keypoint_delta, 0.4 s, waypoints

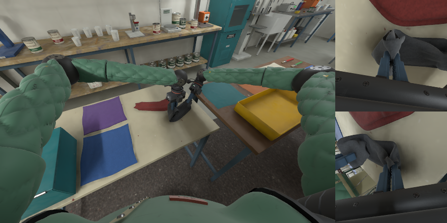R 149 580 612, -47 68 -57, 43 73 53, 5. L 39 548 521, -10 99 -7, 83 12 55, 8. Base. Head -5 48. Camera 619, 0 75 66, 100 0 0

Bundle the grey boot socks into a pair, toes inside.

R501500500501503503496496498 L526509517484497485496495484 B500500500 E500501
